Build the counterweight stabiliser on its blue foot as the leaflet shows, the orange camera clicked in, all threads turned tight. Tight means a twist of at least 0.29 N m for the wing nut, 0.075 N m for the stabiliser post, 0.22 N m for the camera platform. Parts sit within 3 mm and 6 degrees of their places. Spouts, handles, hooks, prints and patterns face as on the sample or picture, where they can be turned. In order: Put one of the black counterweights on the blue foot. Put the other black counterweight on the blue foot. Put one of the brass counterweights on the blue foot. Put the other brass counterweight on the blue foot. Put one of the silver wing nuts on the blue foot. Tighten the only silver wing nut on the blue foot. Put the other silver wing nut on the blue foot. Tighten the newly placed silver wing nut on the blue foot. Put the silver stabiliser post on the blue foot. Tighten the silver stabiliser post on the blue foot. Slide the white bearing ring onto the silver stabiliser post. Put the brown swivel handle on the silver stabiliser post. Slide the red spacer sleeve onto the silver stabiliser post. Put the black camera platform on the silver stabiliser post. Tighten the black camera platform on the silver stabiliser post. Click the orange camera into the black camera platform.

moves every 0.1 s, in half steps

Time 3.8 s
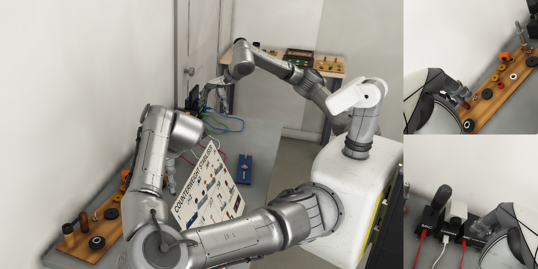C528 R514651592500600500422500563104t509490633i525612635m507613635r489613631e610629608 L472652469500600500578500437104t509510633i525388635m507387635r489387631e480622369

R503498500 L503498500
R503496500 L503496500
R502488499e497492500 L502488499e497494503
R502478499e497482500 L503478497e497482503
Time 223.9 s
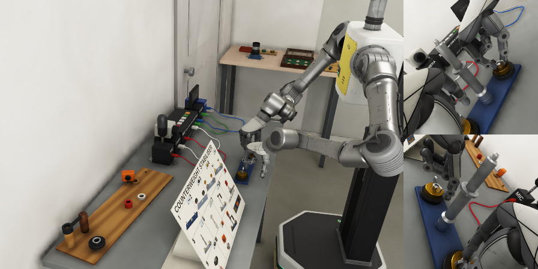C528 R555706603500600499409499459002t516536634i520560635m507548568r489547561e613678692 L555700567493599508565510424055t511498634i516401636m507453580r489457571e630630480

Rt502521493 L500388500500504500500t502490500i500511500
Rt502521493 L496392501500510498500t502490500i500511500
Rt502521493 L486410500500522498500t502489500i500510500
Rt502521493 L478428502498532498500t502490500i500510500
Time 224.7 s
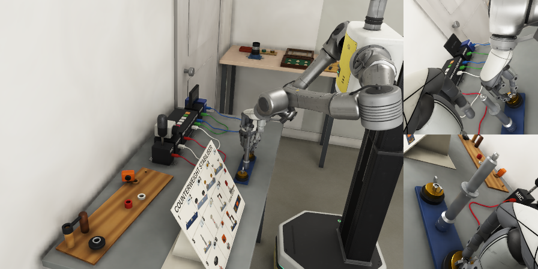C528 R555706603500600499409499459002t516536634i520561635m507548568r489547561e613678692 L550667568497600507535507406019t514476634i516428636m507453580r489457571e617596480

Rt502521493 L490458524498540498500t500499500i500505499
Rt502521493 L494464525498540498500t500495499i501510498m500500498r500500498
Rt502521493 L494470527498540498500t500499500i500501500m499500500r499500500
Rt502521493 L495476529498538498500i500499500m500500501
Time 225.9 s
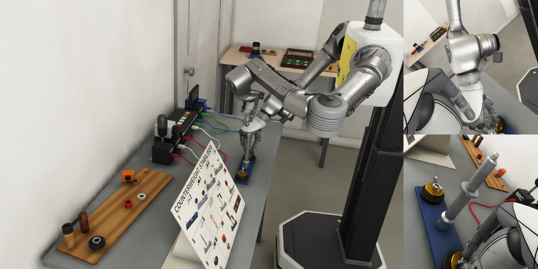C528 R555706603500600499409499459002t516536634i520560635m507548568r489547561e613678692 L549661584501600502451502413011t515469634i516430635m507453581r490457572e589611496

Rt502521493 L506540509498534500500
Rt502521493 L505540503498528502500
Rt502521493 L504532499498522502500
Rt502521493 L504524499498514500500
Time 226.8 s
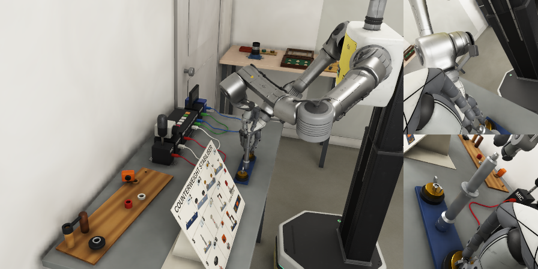C528 R555706603500600499409499458002t516536634i520560635m507548568r489547561e613678692 L550670585500600500432500427011t515469634i516430635m507453581r490457572e584618502

Rt502521493 L502520502t500496500i500503500
Rt502521493 L503534504i501505500
Rt502521493 L503536504500502500500t501496500i501506500
Rt502521493 L502528502t500497500
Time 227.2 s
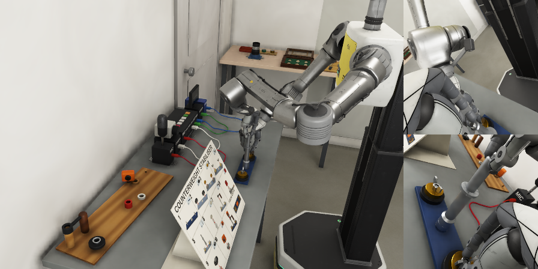C528 R555706603500600499409499459002t516536634i520560635m507548568r489547561e613678692 L550676585501600500432501427005t516465634i517434636m507453580r490457572e585621502

Rt502521493 L502514502t500497500i500505500
Rt502521493 Lt501493498i501508497m500500499r500500499
Rt502521493 Lt502480493i503520492m500500497r500500497
Rt502521493 L500500500500502500500t504468485i506531484m500500496
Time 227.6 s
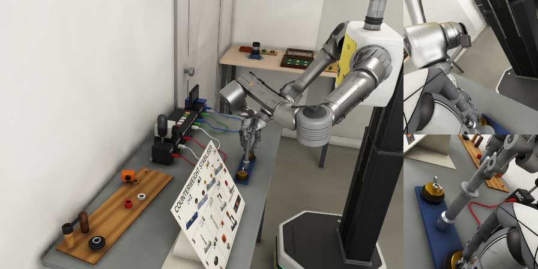C528 R555706603500600499409499458002t516536634i520560635m507548568r489547561e613678692 L550678585500600500431500427002t516463634i517437635m507453578r490457570e585622503

Rt502521493 Lt504466484i507532483r500500497
Rt502521493 L500498500500504500500t504466484i507533482m500500497r500500497
Rt502521493 L502498502500512500500t504467484m500500497r500500497
Rt502521493 L502500502500530500500t504467484m500500497r500500497
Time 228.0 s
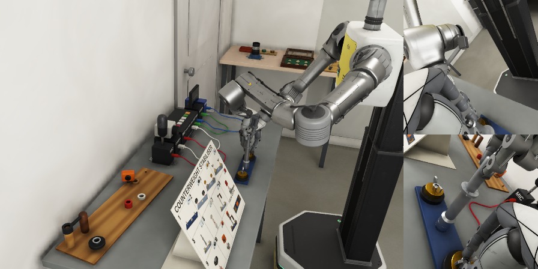C528 R555706603500600499409499458002t516536634i520560635m507548568r489547561e613678692 L550678585500600500428501430001t516462634i517438635m507452575r490457566e584622503

Rt502521493 L500500502500562502500t504467484m500500497r500500497
Rt502521493 L500500500498586502500t504467484m500500497r500499497
Rt502521493 L500498502498584500500t504467484m500500497r500499497e450494557
Rt502521493 L500498502498566500500t504467484m500500497e456472544
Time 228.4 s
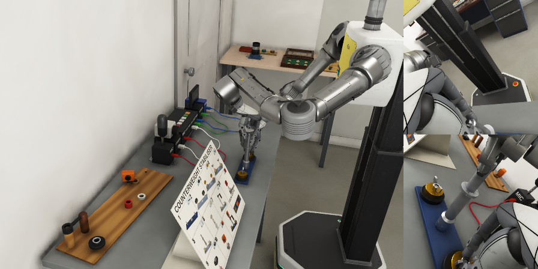C528 R555706603500600499409499458002t516536634i520560635m507548568r489547561e613678692 L550678585500600501402500480001t517462633i517437635m507452571r490456562e576623513

Rt502521493 L500498500498536500500t504467484m500500497r499499498
Rt502521493 L500498500498512500500t504467484m500499497
Rt502521493 Lt504467484r500498499
Rt502521493 Lt503467484r500498499
Rt502521493 L500498500500500500500t502476490i505525489r500499500
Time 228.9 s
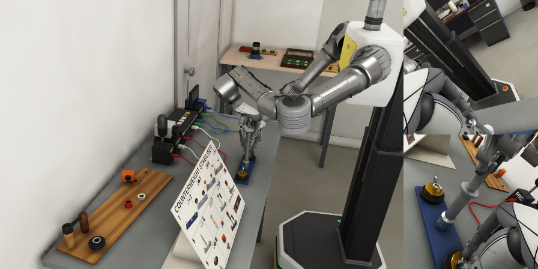C528 R555706603500600499409499458002t516536634i520561635m507548568r489547561e613678692 L550678585500600500401500490002t516463633i517437635m507451568r489453560e572620516

Rt502521493 Lt500493498i501507498r500501500
Rt502521493 Lt500501500i500499500
Rt502521493 L502500500500498500500
Rt502521493
Rt502521493 L500500502500498500500t500500499i500500499
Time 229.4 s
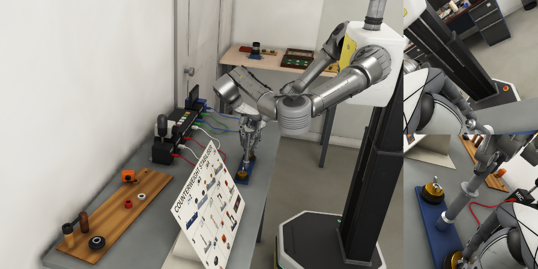C528 R555706603500600499409499458002t516536634i520560635m507548568r489547561e613678692 L550678585500600500401500489005t516465634i517435635m507451568r489455560e573620516

Rt502521493 L500500502500496500500t500502500i500497500
Rt502521493 L500498500500486500500t499505500i499494500m500502503r500501504
Rt502521493 L502498500500470500500m500501504r500501506
Rt502521493 L502500500500442500500m500501508r500501507e526492463
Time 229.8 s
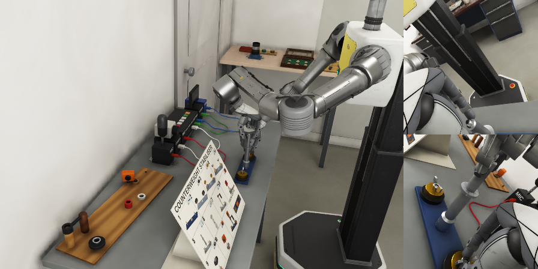C528 R555706603500600499409499458002t516536634i520560635m507548568r489547561e613678692 L550678585500600500404500474012t515469634i516429635m507453571r489456565e574620514

Rt502521493 L502502502500416500500m500500504r500501506
Rt502521493 L500500500500404502500r500501505
Rt502521493 L500498500500400502500t500500501i500501500m500500502
Rt502521493 L500498500502400500500
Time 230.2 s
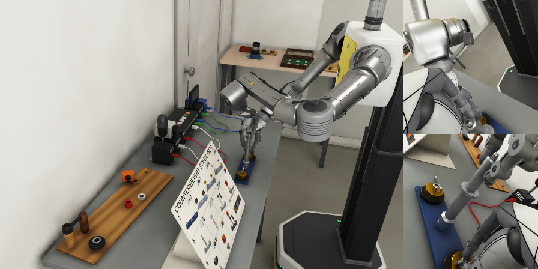C528 R555706603500600499409499458002t516536634i520560635m507548568r489547561e613678692 L550678585500600499442499419013t515470634i516429635m507453575r489457571e584617501

Rt502521493 L500500502502402500500e563476441
Rt502521493 L500500502502402502500m499500502
Rt502521493 L500500502502402502500m499500502
Rt502521493 L502500500502400502500m500500502
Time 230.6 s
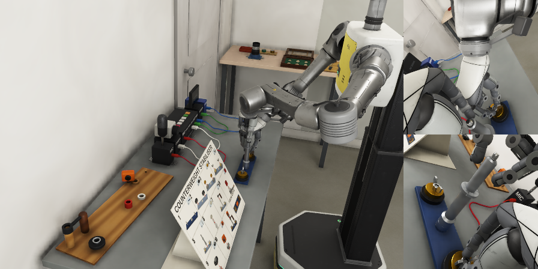C528 R555706603500600499409499458002t516536634i520561635m507548568r489547561e613678692 L550678585501600499509499400012t515470635i516429635m507453577r489457571e597613491

Rt502521493 L502498502502410502500m500500503
Rt502521493 L503496504503444504500
Rt502521493
Rt502521493
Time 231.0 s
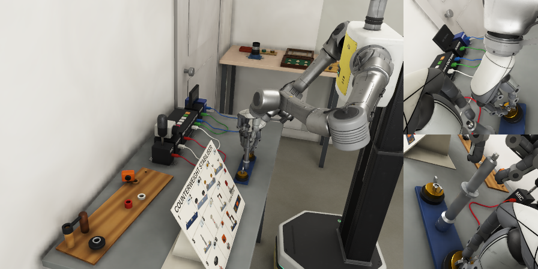C528 R555706603500600499409499458002t516536634i520560635m507548568r489547561e613678692 L550678585500600500542500409012t515470635i516429635m507454580r489457571e604616487

Rt502521493
Rt502521493
Rt502521493 L502500502
Rt502521493 L502502500
Rt502521493 L502502500
Rt502521493
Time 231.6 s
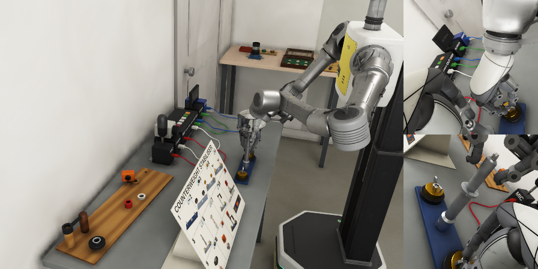C528 R555706603500600499409499458002t516536634i520560635m507548568r489547561e613678692 L550678585500600500541500409012t515470635i516429635m507454580r489457571e604616487

Rt502521493
Rt502521493
Rt502521493 Lt500499500
Rt502521493 Lt501495500i500504500
Rt502521493 L502500502500504500500t501494500i500505500
Rt502521493 Lt501494500i500505500
Rt502521493 L500498500500504500500t501495500i501505500
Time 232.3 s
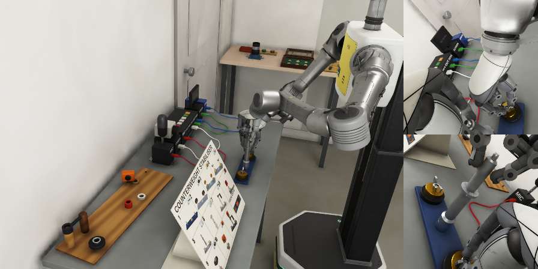C528 R555706603500600499409499458002t516536634i520560635m507548568r489547561e613678692 L550678585500600500540500408004t516464635i517434636m507453580r489457571e604616487

Rt502521493 Lt500500499i501505500
Rt502521493 L500500502500502500500t500498499i500502500
Rt502521493 L500500502500502500500t502484495i502514495m500500498r500500499
Rt502521493 L500500502500504500500t504470488i505526488m500500496r500500497
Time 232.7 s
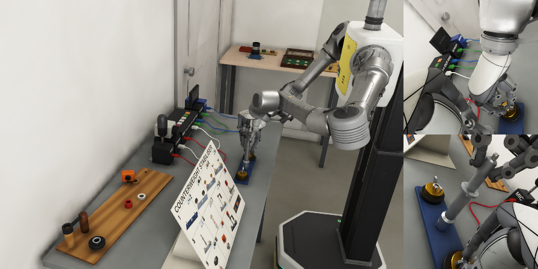C528 R555706603500600499409499458002t516536634i520560635m507548568r489547561e613678692 L550678585500600500538500407002t516463634i517437635m507453579r489457570e604615487

Rt502521493 Lt505462482i507533482
Rt502521493 L500498502500504500500t505463483m500500497r500500497
Rt502521493 L500498502500510500500t505464483m500500497r500500497
Rt502521493 L500498500500522500500t504467486i506529486m500500497r500500497
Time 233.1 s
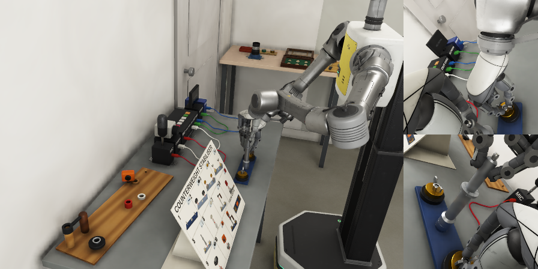C528 R555706603500600499409499458002t516536634i520560635m507548568r489547561e613678692 L550678585500600500532500405001t516462634i517438635m507453575r489457566e603614487

Rt502521493 L500500500500548500500t503475490i504521491m500500497r500500497e474482512
Rt502521493 L500500500498578498500t503475491m500500497r500499497
Rt502521493 L500500500498598498500t503470487i505527487m500500497r500499497
Rt502521493 L500500502500608498500t504468485i505531484m500500497r500499497
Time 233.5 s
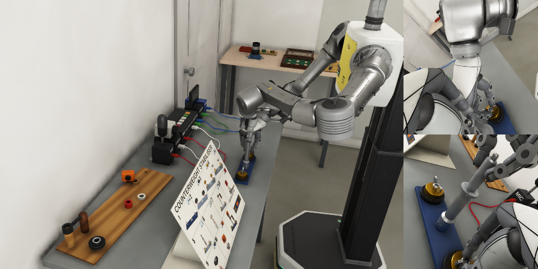C528 R555706603500600499409499458002t516536634i520560635m507548568r489547561e613678692 L550678584499600500476499403001t517462634i517437635m507453571r489456562e595611492

Rt502521493 L502498502502610498500t505465483i506534482m500500497r500499498
Rt502521493 L502498502500612498500t504465483m500499498r500499499
Rt502521493 L500498502498602498500t504465483m500499498r500498499
Rt502521493 L499498506498586500500t504466484m500499499
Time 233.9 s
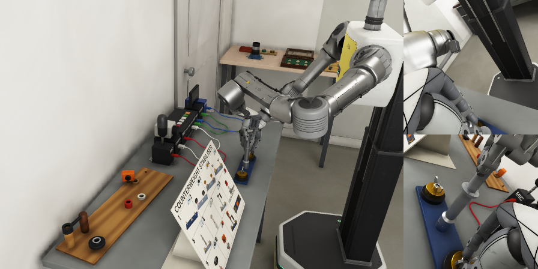C528 R555706603500600500409499459002t516536634i520560635m507548568r489547561e613678692 L551678584500600500417500444000t517460634i518440634m507452568r489454560e581616504

Rt502521493 L497498509500558500500t504466483i506530483
Rt502521493 L499498508500528500500t504465483i505527485
Rt502521493 Lt504467484
Rt502521493 Lt504467484
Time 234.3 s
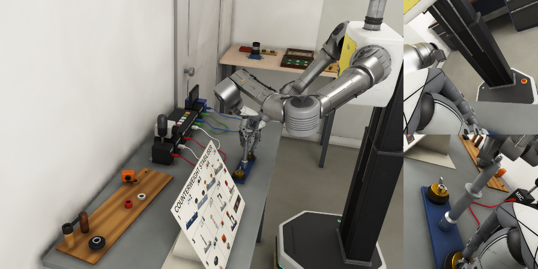C528 R555706603500600500409499459002t516536634i520560635m507548568r489547561e613678692 L550678583500600500408500461000t517459633i520449631m507452568r489453560e577617509

Rt502521493 Lt499502501i497488505m500501512r500503511
Rt502521493 L506498509i498492505
Rt502521493 L507498505i498494504
Rt502520493 L506498499t501491498i500503499
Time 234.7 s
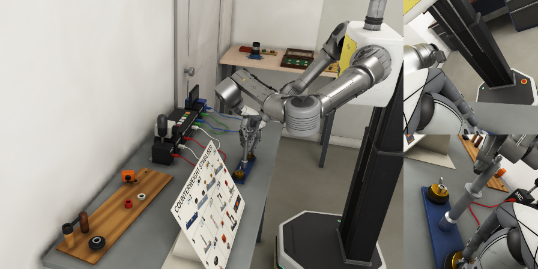C528 R555706603499600499409499459002t516536634i520560635m507548568r489547561e614678692 L551678583500600500408500461000t516462635i517441636m507453580r489456571e577617509

Rt502520493 L505500493t502476492i503517492m500500498r500500498
R505524503t502520493 L507498491t505465484i506527484m500500496r500500497
Rt502520493 Lt504465482i506527483r500500497
Rt502520493 Lt504467483i506527484m500500497r500500497
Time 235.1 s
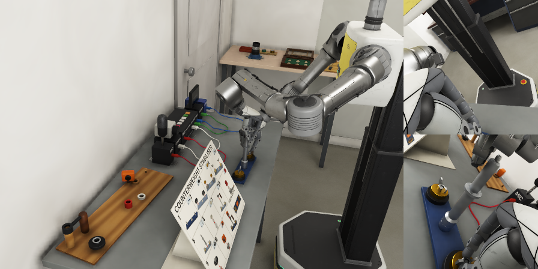C528 R555706603499600499409499459002t516536634i520561635m507548568r489547561e614678692 L552678582500600501408500461000t518455633i518446633m507453576r489456568e578617508

Rt502520493 Lt500502501i499495502m500500504r500500503
R505522503t501513496i500488495 L500496502t500499501i499497503
R505514503t500503499i500497499 L500488502t500500501i500498502
R505508503t500499500i500501500 L498476502t501498499i501503499
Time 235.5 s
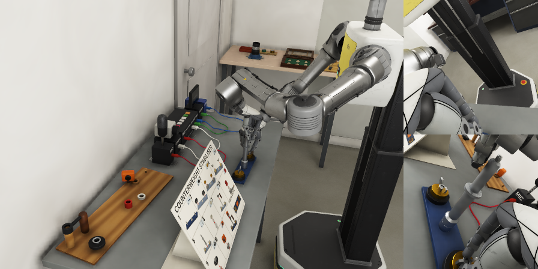C528 R555706603500600499409499459003t516536634i520561635m507548568r489547561e614678692 L551676582500600501408500461000t517456635i518442636m507453580r489456571e578616508

L498458502t503483494i503517493m500500498r500500498
R505498503t500499500i500501500 L496446503500498500500t506473488i505527487m500500496r500500497
R507472503t500499500i500502500 L487444506500488500500t504482493i503517493r500500497
R503446506t499497500i500503500 L467456509500480500500t502492497i502508497m500500497r500500497
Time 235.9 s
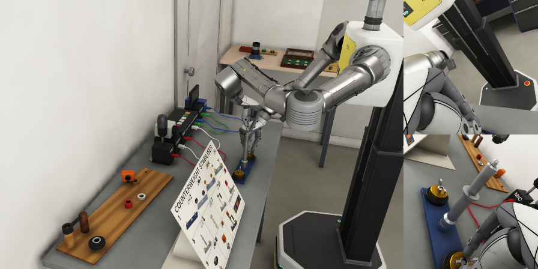C528 R555702603500600500409500459006t516534634i520563635m507548568r489547561e613678692 L549666583500600501410500456000t518454634i520444636m507453576r489456568e577611507

R496440523t499493500i499509500m500499504r500498504 L436490518500472500500t500499499i499502499m500500497r500500497
R487448547500498500500t499494500i498509500m500498508r500499506 L413524526498470500500i498502499m500500497r500500497
R483450568500496500500t499497500i497506500m500498508r500499506e475474557 L411542527498472500500m500500497r500499497e466524550
R481448580502496500500m500500507r500499505e469464572 L429542522498478500500r500499499
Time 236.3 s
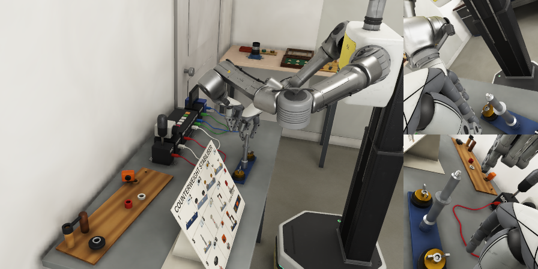C528 R552691614500600500410500457015t515528634i517573635m507546576r489545567e609675698 L532671587501600500421501439000t518456634i518443636m507453572r489456564e572614514

R482448586502496500500r500498504e478464575 L451532512500484502500m500500499
R484452588502494500500r500498504 L471520507500490502500m500500501r500500501
R483458592m500500502r500499502 L488510502
R483468596500496500500r500500501
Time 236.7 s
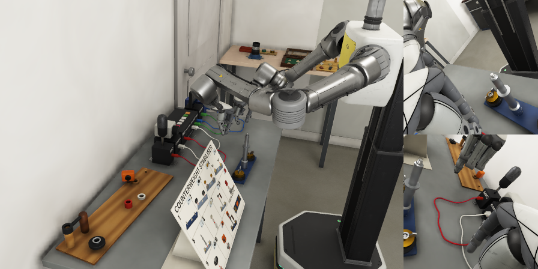C528 R548682632499600501411500454016t515528634i517573635m507547580r489543571e607668714 L526675588501600500425501434000t518456634i518443636m507453573r489455565e569616519

R481476598500496498500
R482482600502494498500i499500500
R480484599
R479486597500496500500
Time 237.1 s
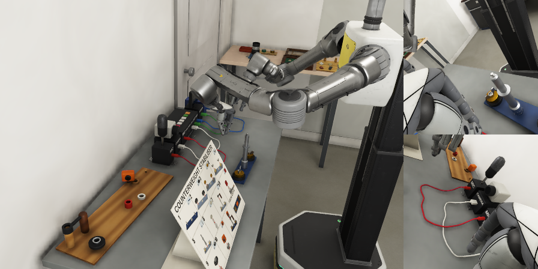C528 R544678653500600501413501451016t515528634i516573635m507546580r489543571e611663730 L526675588501600500424500434000t518456634i518443636m507453573r489455565e570616519

R480486586500496500500
R479486572
R482486550
R489490530
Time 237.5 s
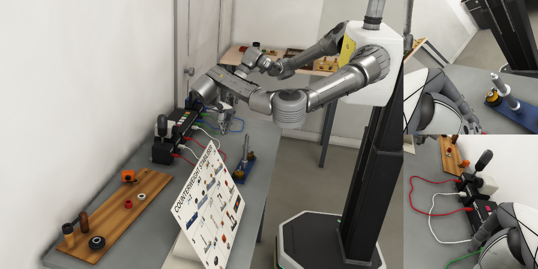C528 R539676666500600501414501450016t515528634i516573635m507546580r489543571e614658740 L526675588500600500424500434000t518456634i518443636m507453573r489455565e570616519

R496494515
R501498504
hold
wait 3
L502496502
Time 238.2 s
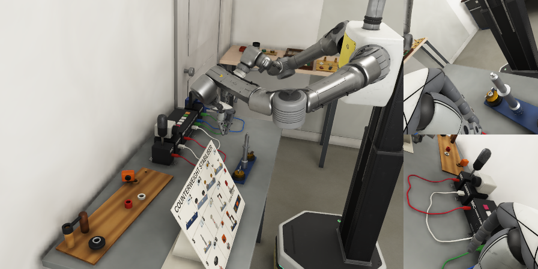C528 R539675667500600501414501450016t515528634i516573635m507546580r489543571e614657741 L526675588500600500424500434000t518456634i518443636m507453573r489455565e570616519

hold
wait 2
R502496500 L502496502
R502488502e496486503 L502488502e497492505
R502474502e496470503 L502474502e499478504
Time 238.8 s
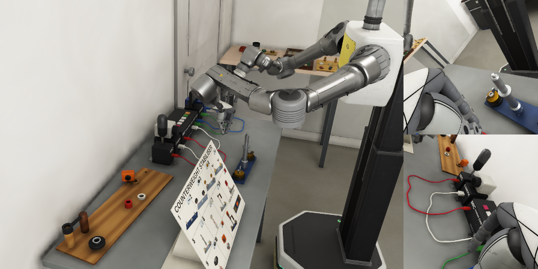C528 R539675667501600501414501450016t515528634i516573635m507546580r489543571e614657742 L526674588500600500424500435000t518456634i518443636m507453573r489455565e569615519

R502458502e498458500 L502458502e499464504
R504446499e496450499 L504446501e499454504
R504442499e494448499 L504442499e496450503
R502448502e496452501 L502448500e497454505
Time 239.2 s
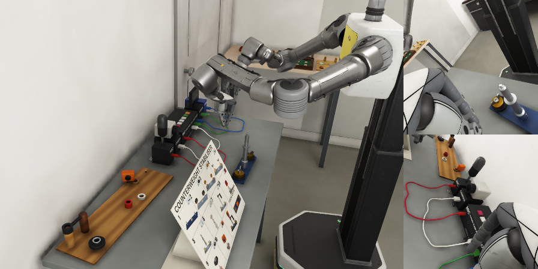C528 R539664667500600501414501450016t515528634i516573635m507546580r489543571e613647742 L526663588500600500424500435000t518456634i518443636m507453573r489455565e569606518

R502454502e498456498 L502454500500498500500e497460505
R502456502e498456498 L502456502e497460505
R502456500e498456498 L502456502e497460507
R502456500e498456498 L502456502e497460507
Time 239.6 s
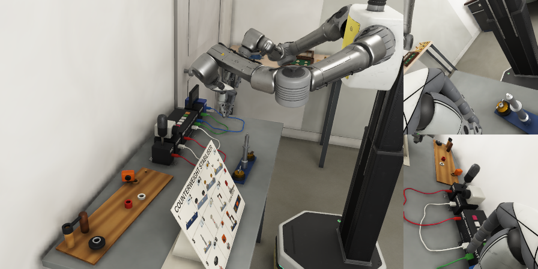C528 R539655667500600501414501450016t515528634i516573635m507546580r489543571e613638742 L526654588500600500425500434000t518456634i518443636m507453573r489455565e570597518

R502458500e500458498 L502458500e497462507
R502468502e504462497 L502466500e497464507
R504484501e504478497 Le497480507
hold
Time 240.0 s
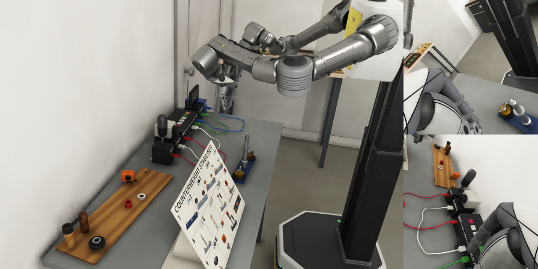C528 R539649667500600501414501450016t515528634i516573635m507546580r489543571e614630742 L526648588500600500425500434000t518456634i518443636m507453573r489455565e570589519

L504498501
hold
hold
hold
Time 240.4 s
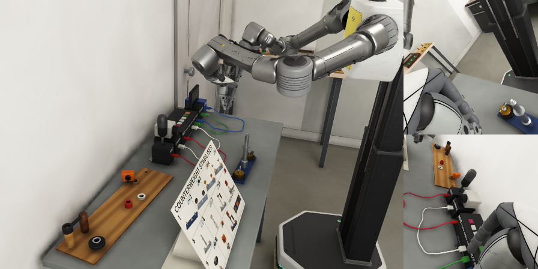C528 R539649667501600501414501450016t515528634i516573635m507546580r489543571e614630742 L526648588500600500425500434000t518456634i518443636m507453573r489455565e570590518

B500502498
B499508494
B497516489
B496523485
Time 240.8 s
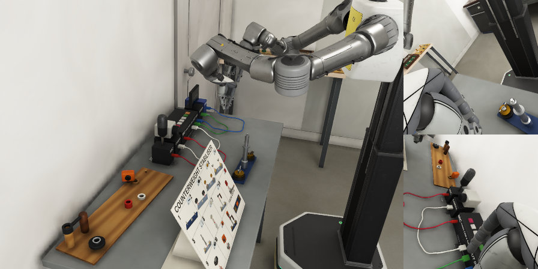C528 R540649667501600501412501452016t515528634i516573635m507546580r489543571e616630740 L525648588500600500424500436000t518456634i518443636m507453573r489455565e568589517

B495529480
B494536476
L502500498 B493543471
B493548468
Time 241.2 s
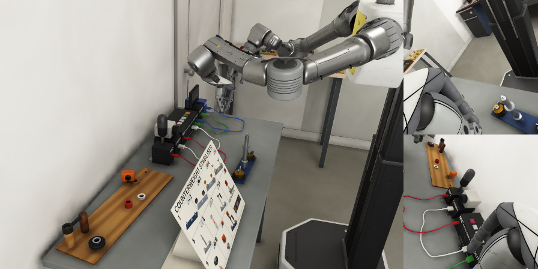C528 R543649660500600501409501458016t515528634i516573635m507546580r489543571e624630729 L523648583500600500419500441000t518456634i518443636m507453573r489455565e561590510

B492553464
B491558461
B491562458
B491565456
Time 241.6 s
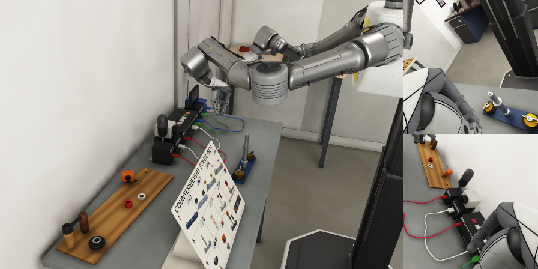C528 R548649651501600501405501469016t515528634i516573635m507546580r489543571e635630711 L518648577500600500413500451000t518456634i518443636m507453573r489455565e548590500

B490568454
B490570453
B490572452
B490572451
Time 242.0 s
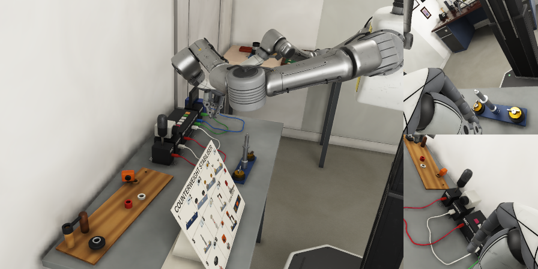C528 R551649640501600501402501481016t515528634i516573635m507546580r489543571e646630687 L513648570500600500408500462000t518456634i518443636m507453573r489455565e531590490

B490572452
B490571452
B491569453
B491567455
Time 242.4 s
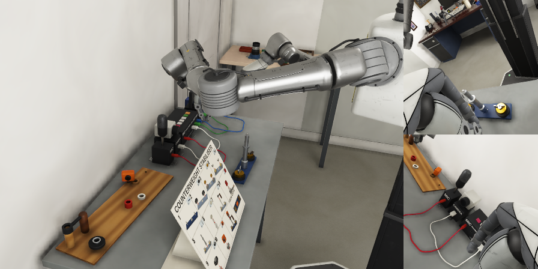C528 R553649628501600501400501495016t515528634i516573635m507546580r489543571e654630661 L505648564500600500403500475000t518456634i518443636m507453573r489455565e512590482

B491564458
B491559460
B492555462
B492550466
